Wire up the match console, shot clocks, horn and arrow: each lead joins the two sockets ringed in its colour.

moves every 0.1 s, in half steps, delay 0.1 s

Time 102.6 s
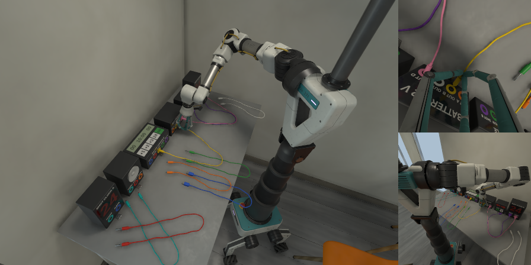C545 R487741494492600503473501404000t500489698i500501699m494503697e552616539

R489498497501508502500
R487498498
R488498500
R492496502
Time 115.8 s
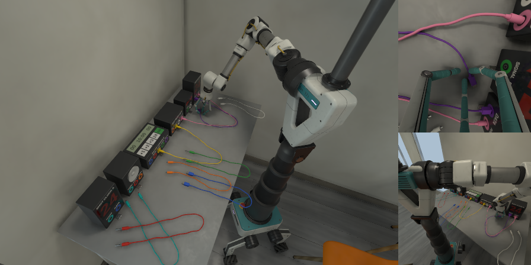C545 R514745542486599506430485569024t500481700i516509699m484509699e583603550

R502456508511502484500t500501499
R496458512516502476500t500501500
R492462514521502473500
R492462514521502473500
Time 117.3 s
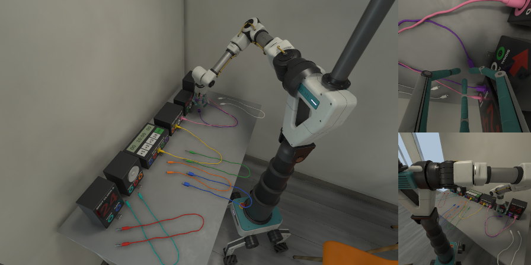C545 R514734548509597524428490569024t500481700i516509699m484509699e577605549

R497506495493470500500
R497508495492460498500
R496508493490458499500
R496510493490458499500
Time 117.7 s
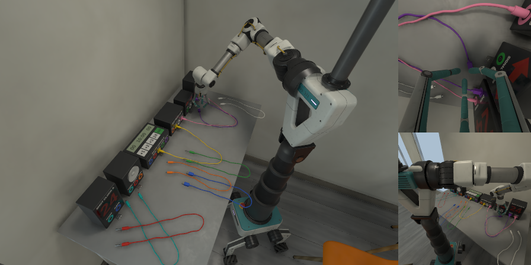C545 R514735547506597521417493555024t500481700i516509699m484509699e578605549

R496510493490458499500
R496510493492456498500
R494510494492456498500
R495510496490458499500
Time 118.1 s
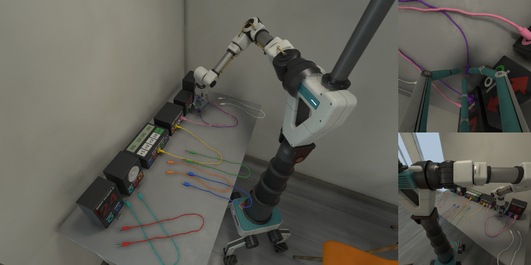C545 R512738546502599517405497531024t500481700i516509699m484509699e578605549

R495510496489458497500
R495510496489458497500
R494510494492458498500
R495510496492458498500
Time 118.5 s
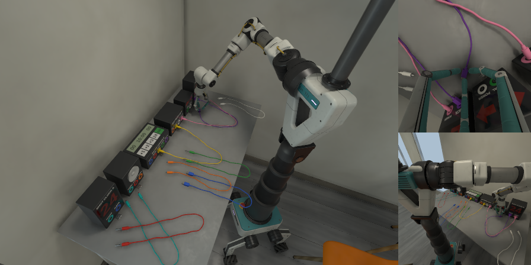C545 R511740545500599510400500505024t500481700i516509699m484509699e577605549

R497512495492460498500
R500518496493470500500
R500526496496482500500
R500528496
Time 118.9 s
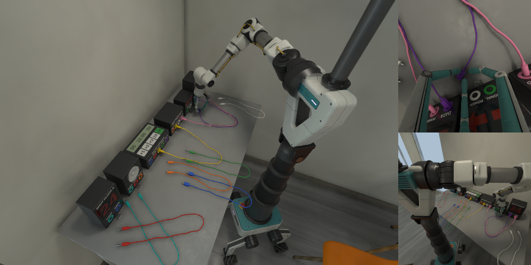C545 R510743544499600506401500483024t500481700i516509699m484509699e576606549

R500524496
R502514499
hold
hold
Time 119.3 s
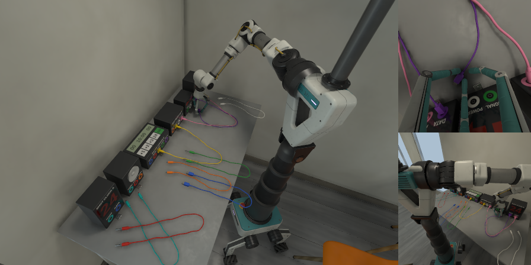C545 R509748544499600505402500481024t500481700i516509699m484509699e574608548

Rt500504500i498499500m502499500
R502498496t500506500i496498500m504498500
Rt500506499m504498500
Rt500506499i496498500m504498500
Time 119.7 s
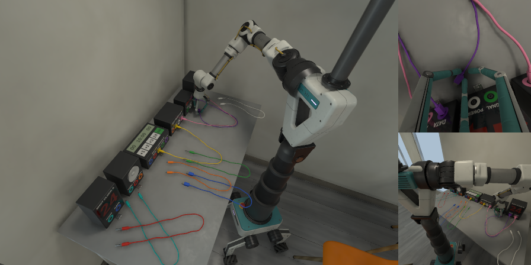C545 R509748544499600505402500481017t500486700i513508699m486508700e574608548

Rt500501500i496498500m499500500
R502498499i496498500
Rt500499500i496498501
Ri496498501m500499500
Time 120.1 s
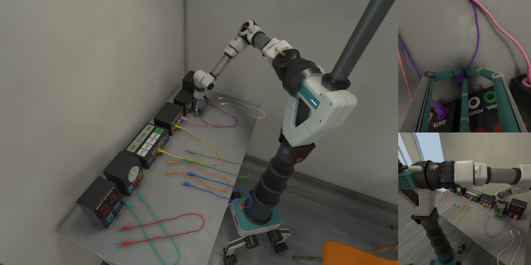C545 R509748544499600505402500481014t500487700i509505699m486509700e574608548

R503498498i496497500
Ri495497500
Ri495497500
Ri495497500
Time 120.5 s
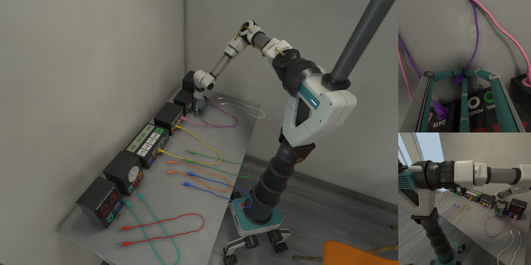C545 R509748544499600505402500481011t500486700i504503700m485509700e574608548

Rt500502499i497498499m503498499
Rt500509497i491494495m510494496
Rt500515495i484490491m518490493
Rt500515495i483489491m516490493
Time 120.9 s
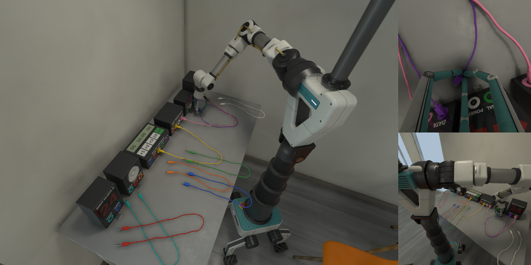C545 R509748544499600505402500481004t500488699i501502699m491506698e574608548

Rt500511496i487491493m509494496
Rt500511496i486491493
Rm509494497
R502498499
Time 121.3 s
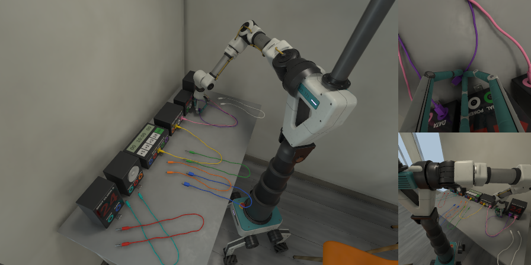C545 R509748544499600505402500481001t500489699i501502699m493505697e574608548

hold
hold
hold
hold
R503484498t500517493i479486488m516490492
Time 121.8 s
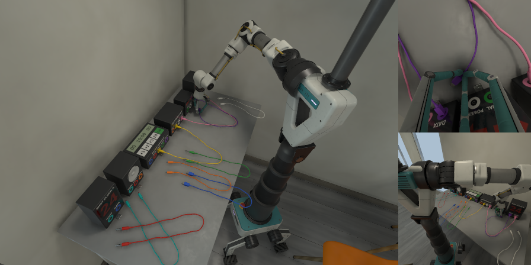C545 R509748544499600505402500481001t500489699i501502699m493505698e574608548

R502468496t500522491i473483484m522487488
R502440492t500523491m522487489
R503422482500496500500
R493428449500486500500i472483484
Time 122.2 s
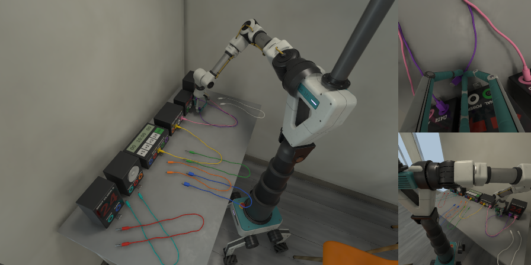C545 R509742543499600505402500481000t500489699i501502699m495503696e578604549

R484446414500474500500
R474466387502466499500
R469476379503464501500
R470482376501462502500
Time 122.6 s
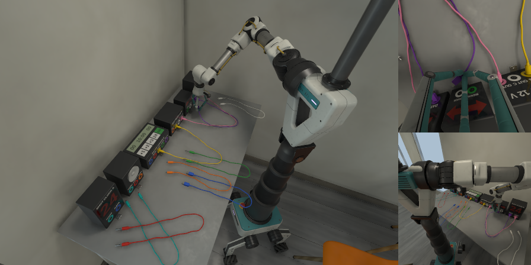C545 R506733528498600506406500466000t500489699i501502699m495503696e576605549

R470484376500462500500
R472484375500462500500
R469484374500464500500e437532480
R470484376501464502500
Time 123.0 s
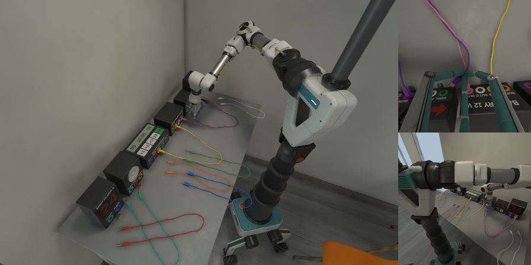C545 R500730506497600505417500445000t500489699i501502699m495503696e566611546

R468482377501464502500
R471482378501464502500
R471482378500464500500
R470482376501462502500
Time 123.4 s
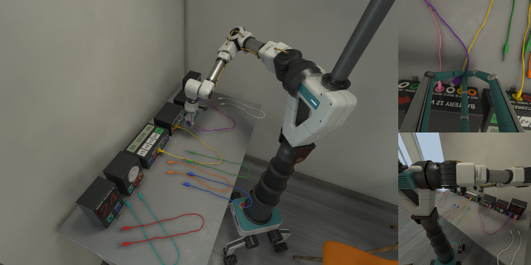C545 R494727484495600505431500427000t500490699i501502699m495503696e553617539

R468486380501462502500e423526448
R460506398501460502500e426524446
R451528427501460502500
R444552466500462500500
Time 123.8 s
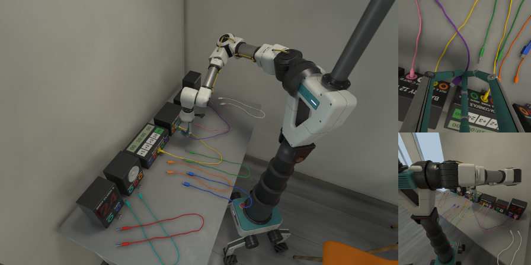C545 R487727464493600504451500413000t500490699i501502699m495503696e539622529

R444564496500468500500
R453562514499478503500
R465550516499486503500t500525489i469481481m525486487
R482528509t500524490i470482482m523487488
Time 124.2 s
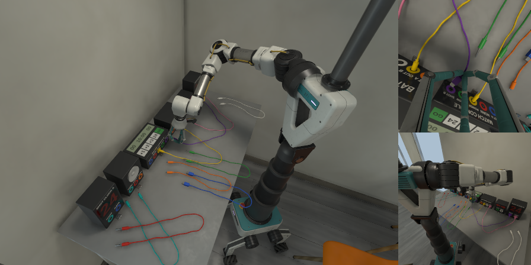C545 R477738463492600503468501405000t500490699i501502699m495503696e535627524

R492510502t500522491i472483484m521488490
hold
hold
hold
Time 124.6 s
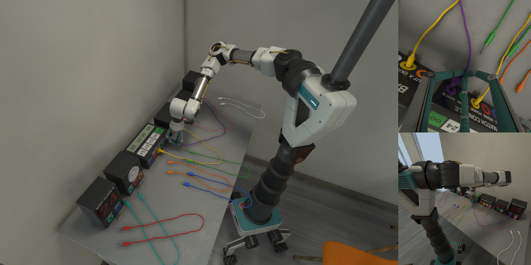C545 R475741464492600503469500405000t500489699i501502699m495503696e534627524

hold
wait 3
R497498499503486498500
R491498501504474495500
R487498501502476496500
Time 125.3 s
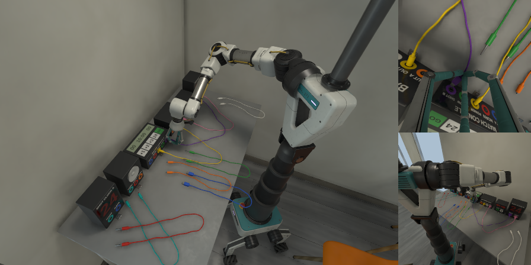C545 R475741464492600503474501404000t500489699i501502699m495503696e534627524

R487496501
R489496502500496500500
R492496502
R492498502
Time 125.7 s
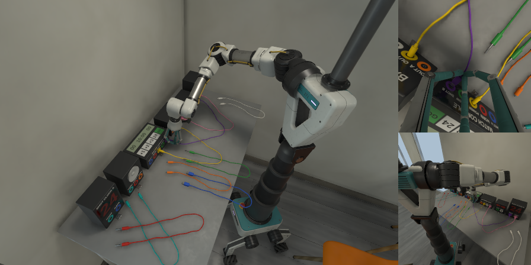C545 R472741465494600503482502402000t500489699i501502699m495503696e532627522

R492498502
hold
Rt500524490i470482482m523487488
Rt500527488i467480479m526485486
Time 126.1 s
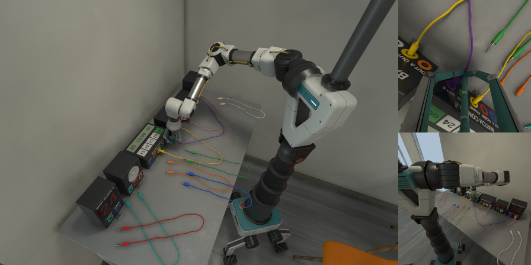C545 R471741465494600503482502402000t500490698i501502699m495503696e532627522

Rt500530486i463478476m530483483
Rt500531486i462477475m532482482
Rm531482482
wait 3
R495496503504500507500t500538481i454472466m539478475
R493496504506500515500t500540479i452471463m541476472
R494498506510500520500
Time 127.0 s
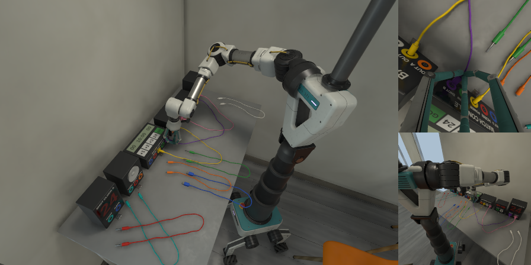C545 R471741465493600504482502402000t500490698i501502699m496502695e532627522

R493496504508500521500i452471463
R489494504
R482492506
R477492509
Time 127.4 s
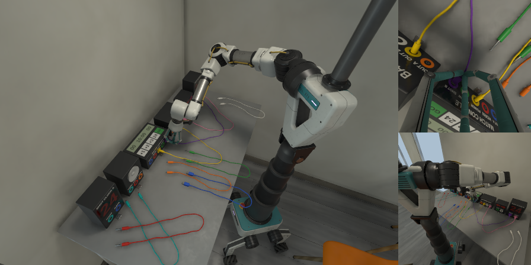C545 R470741465483598508482505402000t500490698i501502699m497503695e534628523

R474492511
R479490508
hold
hold
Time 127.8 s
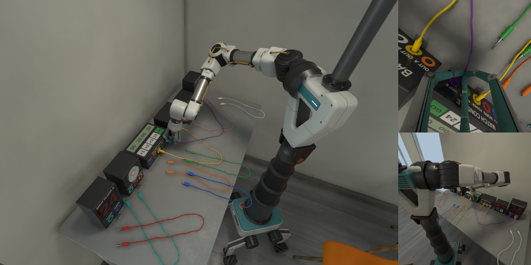C545 R469741466484598508482505402000t500490698i501502699m497503695e533628523

hold
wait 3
R489490504t500533484i458475471m533480480
R497492502t500528487i464478477m527484485
R503496498t500525490i468480481m523486488e501494502
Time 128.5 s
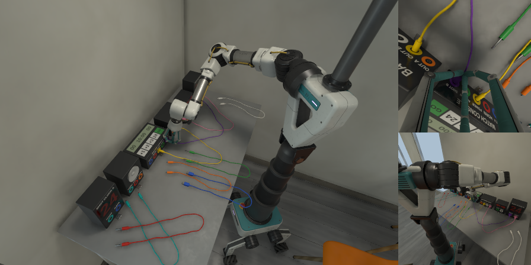C545 R469741466483598508482505402000t500490698i501502699m496503695e534628523

R510496497501500502500t500523490i470482482m521487489
Rt500516494i480487489m514492494
R507498496t500503498i499499496m500500501
Rt500493501i513506500m490506504
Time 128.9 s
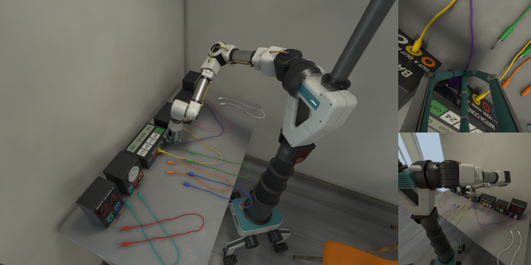C545 R469741466483598508482505402000t500489698i501503699m496503696e533628523

Rt500492501i516507501m488507504
R505496497t500492501i517506502m490506502
R503496498t500497501i506503501m496502501
Rt500500501i500501500
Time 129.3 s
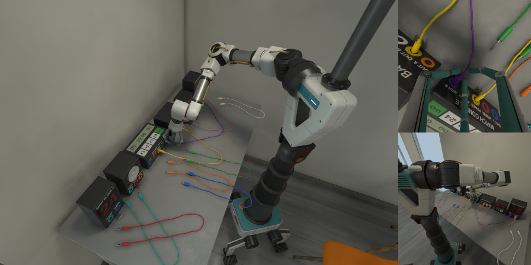C545 R470741466483598508482505402027t500480700i518510699m483510700e533628523

Rt500501500i498499500m501500500
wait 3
R507480496
R513464495501502502500
R521458492499514503500
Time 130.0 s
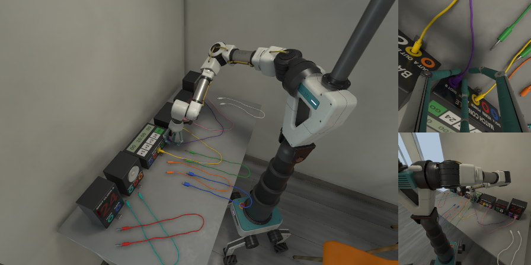C545 R470739465482598508482505402024t500481700i516509699m484510700e534627524

R527466491498526504500
R531472489498536504500
R532476488497540507500
R535478488497542507500
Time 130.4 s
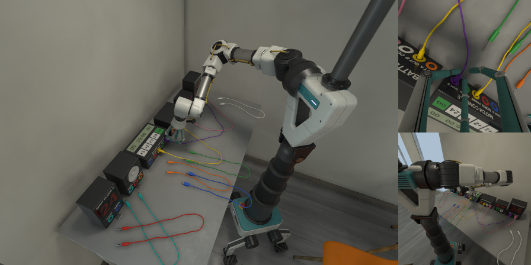C545 R474734464482598510466503406024t500481700i516509699m484510700e536626526

R538482489497544507500
R537486487496542505500
R536490486498542504500
R537496487498542504500
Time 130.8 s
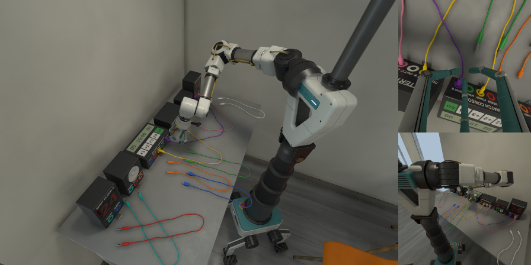C545 R480731462481597513442499418024t500481700i516509699m484510700e537627526

R538498486497542507500e502508499
R538500486497542507500
R538502486497542507500
R538504486496542505500
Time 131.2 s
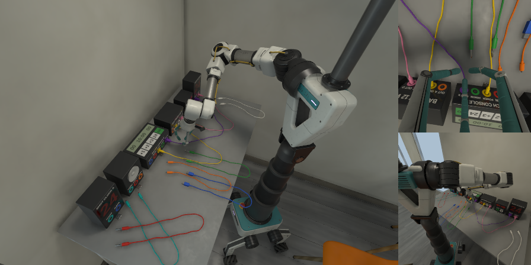C545 R487731460481597516423496436024t500481700i516509699m484510700e537630526

R538504486498542504500
R538504486496542505500
R540504485497542507500
R538504486497542507500
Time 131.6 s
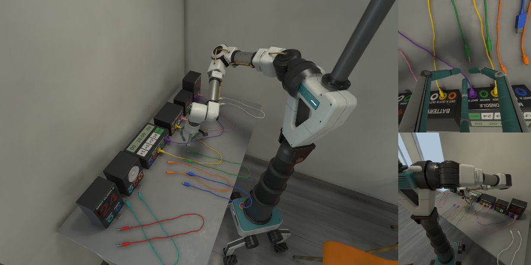C545 R494732458483597518409492459024t500481700i516509699m484510700e538633525

R539504488499542505500
R537504487498540504500
R534504487498538504500e501508497
R524500490498526504500
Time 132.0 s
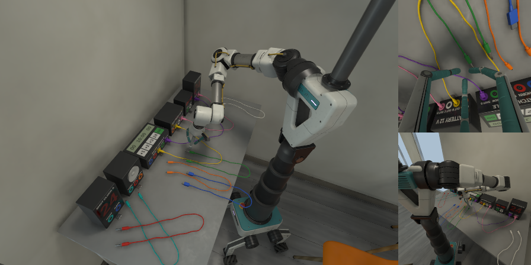C545 R500733456485597521402488484024t500481700i516509699m484510700e538636523

hold
hold
hold
hold
R502498499
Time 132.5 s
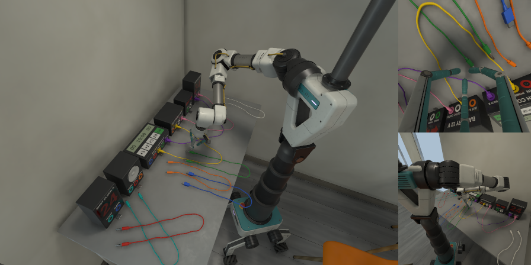C545 R502733456486597522401487492024t500481700i516509699m484510700e537636523

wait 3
R504512495490500494500
R505528492480498491500
R507540491471498487500
R507544491468498486500
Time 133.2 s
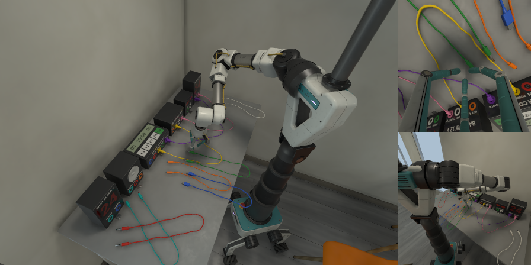C545 R503737454489598514401490492024t500481700i516509699m484510700e540636526

R504544495478498490500
R504540495488500496500
R502532496
R502524496
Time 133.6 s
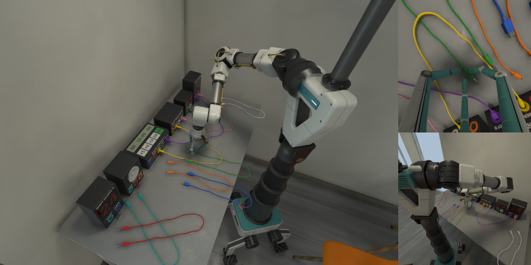C545 R504745453495600502400495493024t500481700i516509699m484510700e542636527

hold
hold
R502498499
Rt500503500i497499500m503498500
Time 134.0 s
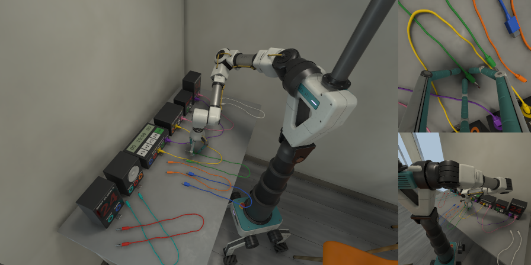C545 R504748453495600502400495493024t500481700i516509699m484510700e542637527

R502498499t500505500i496498500m505497500
Rt500505500i496498500m504497500
R502500499t500505500i496498500m505497500
Rt500505500i499500500m505497500
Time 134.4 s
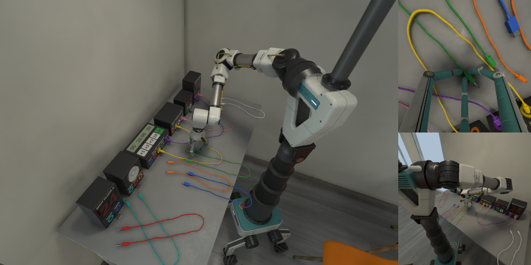C545 R504748453495600502400495493014t500487700i513507700m488507700e542637527

Rt500505500m501500500
Rt500505500i500501500
Rt500506500
Rt500506500
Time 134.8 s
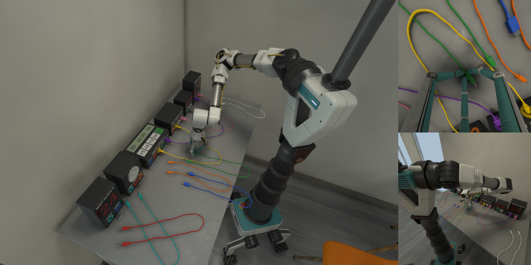C545 R504748453495600502400495493010t500494700i513508700m489506700e542637527

Rt500506500
Rt500503499i499499499m502499499
Rt500507497i490494496m510494496
Rt500512494i482489493m517490493
